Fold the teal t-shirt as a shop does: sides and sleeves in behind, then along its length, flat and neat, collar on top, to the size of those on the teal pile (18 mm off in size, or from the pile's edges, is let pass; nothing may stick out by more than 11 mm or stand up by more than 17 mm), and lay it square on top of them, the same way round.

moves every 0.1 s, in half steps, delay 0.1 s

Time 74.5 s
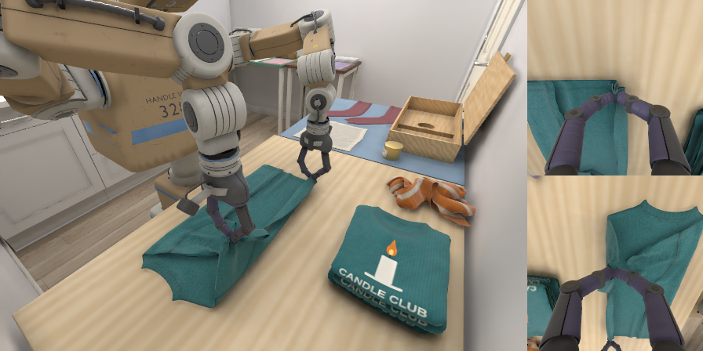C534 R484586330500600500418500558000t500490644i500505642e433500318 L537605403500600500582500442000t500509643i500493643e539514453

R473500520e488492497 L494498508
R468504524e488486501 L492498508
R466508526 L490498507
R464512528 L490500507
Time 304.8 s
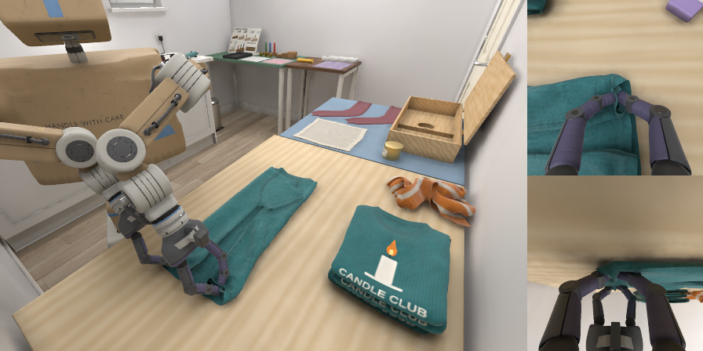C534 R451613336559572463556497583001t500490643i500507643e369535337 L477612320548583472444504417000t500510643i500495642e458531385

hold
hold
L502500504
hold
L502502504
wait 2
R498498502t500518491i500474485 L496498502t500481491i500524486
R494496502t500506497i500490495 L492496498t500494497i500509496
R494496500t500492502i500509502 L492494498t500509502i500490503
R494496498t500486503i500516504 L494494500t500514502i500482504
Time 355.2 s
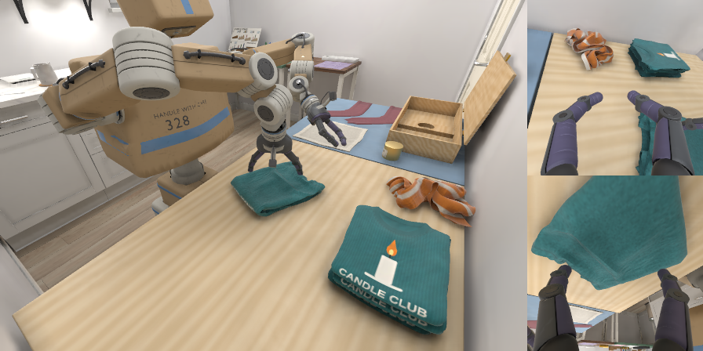C534 R510598401504594533401500512126t500426646i500574647e454518358 L561587422548550428432469434036t500527646i500474646e540532526

hold
hold
hold
hold
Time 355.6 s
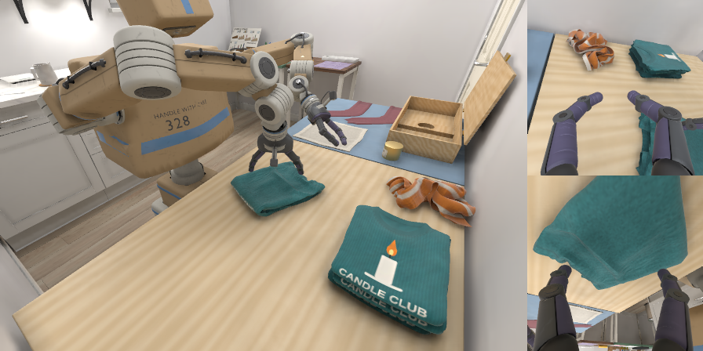C534 R510598401504594533401500512126t500426646i500574647e454518358 L560587423548550428432469434036t500527646i500474646e540532526

hold
hold
R496500500
R498504500
R498510500
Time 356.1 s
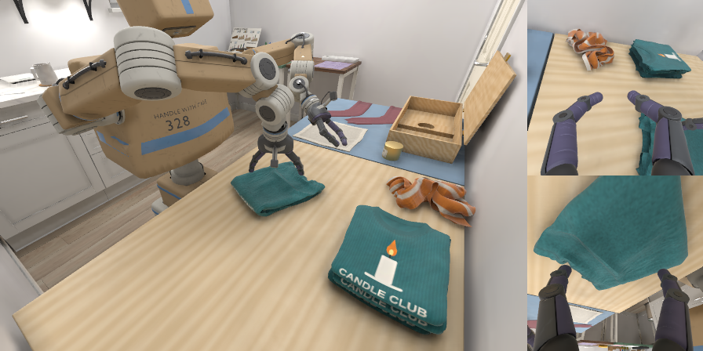C534 R509598401504594533401500512126t500426646i500574647e454518358 L560587423548550428432469434036t500527646i500474646e540532526

R496516500
R496520500
R498522500
R498522500
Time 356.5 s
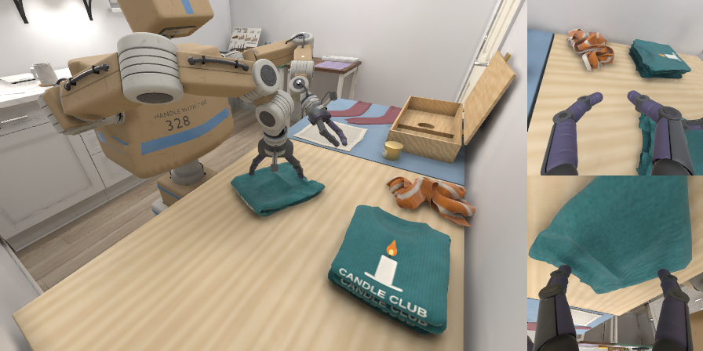C534 R510602401504594533401500512126t500426646i500574647e455521358 L560587423548550428432469434036t500527646i500474646e540532526

R496520500
R496520502
R498518500502500498500
R498512500
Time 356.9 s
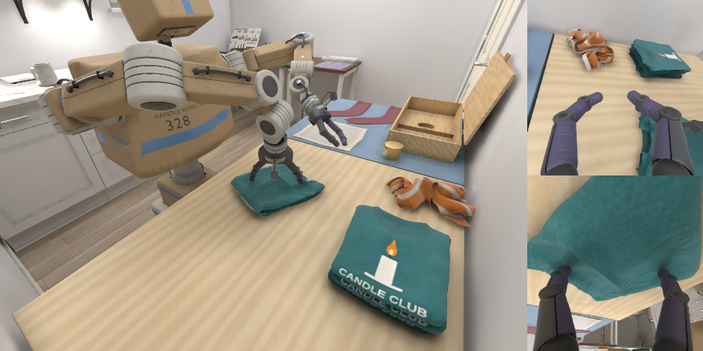C534 R510607401504594533401500512126t500426646i500574647e455524357 L560587423548550428432469434036t500527646i500474646e540532526

R498506500
hold
R496498500
hold
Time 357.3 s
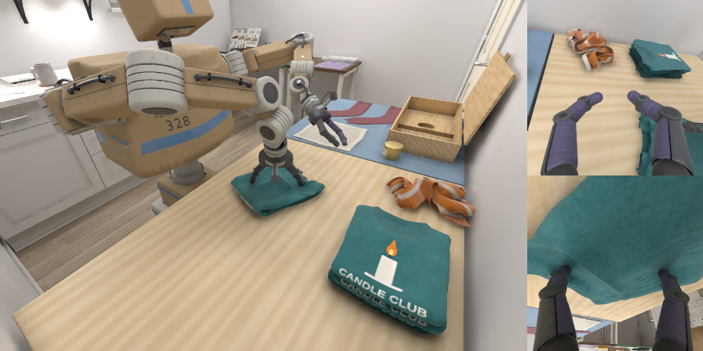C534 R510609401504594534401500512126t500426646i500574647e456525357 L560587423548550428432469434036t500527646i500474646e540532526

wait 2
R498500500
hold
R496502500
hold
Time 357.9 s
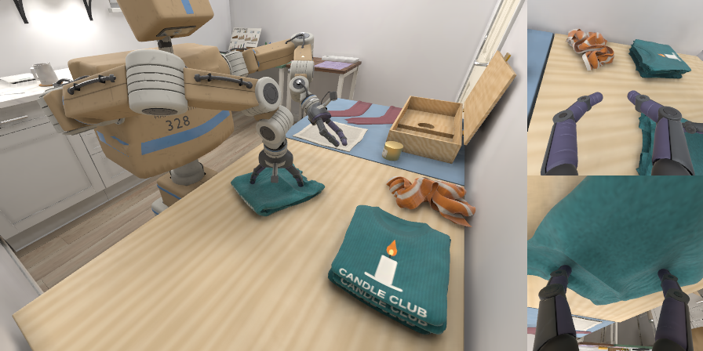C534 R510609401504594534401500512126t500426646i500574647e456525357 L560587423548550428432469434036t500527646i500474646e540532526

R496500500
R498500500
R498502500
hold
hold
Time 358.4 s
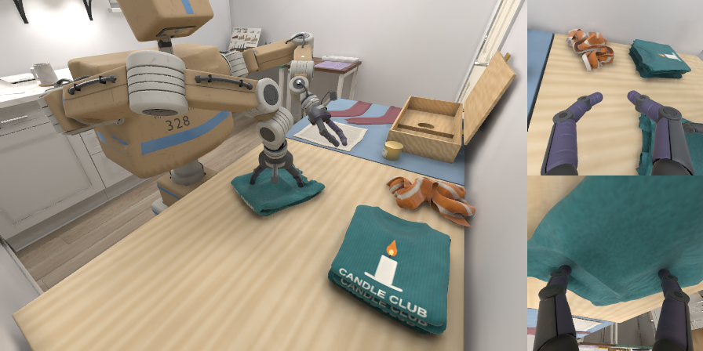C534 R510610401504594534401500512126t500426646i500574647e456526357 L560587423548550428432469434036t500527646i500474646e540532526

R496498500500502500500
R494500498500504500500
R494500496500508500500
R492500492500514500500
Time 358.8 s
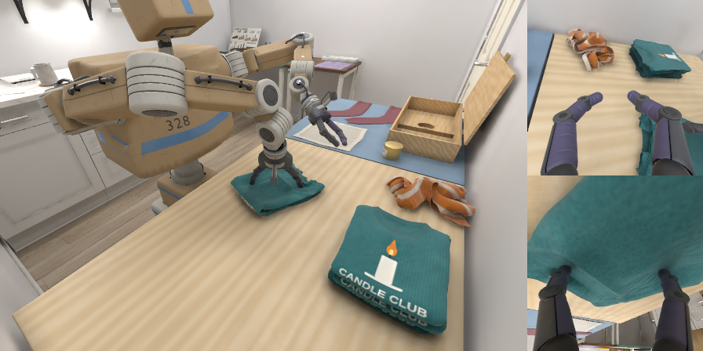C534 R510610401505594534401500515126t500426646i500574647e455526356 L560587423548550428432469434036t500527646i500474646e540532526

R489500489500518500500
R487500487500524500500
R487500483498530500500
R487498483498532500500
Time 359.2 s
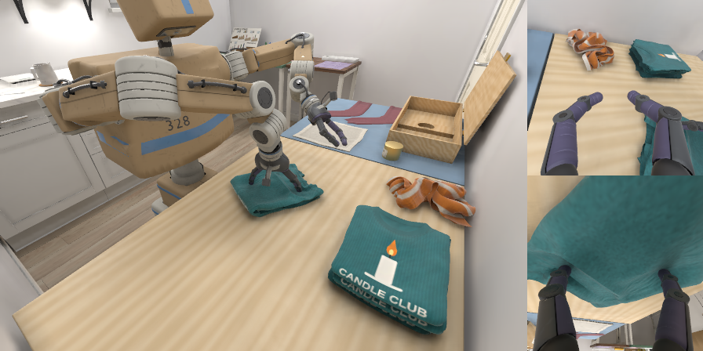C534 R508610398510594532405500531126t500425646i500574647e453526351 L560587422548550428432469434036t500527646i500474646e540532526

R487500481500532498500
R487500481500534498500
R487500481500534500500
R487500481500532500500i500499500
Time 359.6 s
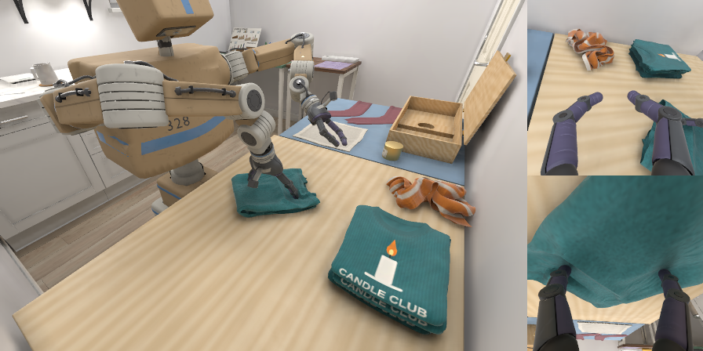C534 R506610394518594529415500553126t500425646i500575646e449527345 L560587422548550428432469434036t500527646i500474646e540532526

R487500479500532500500
R489500479500532500500
R489500481500532500500
R491500483498528500500
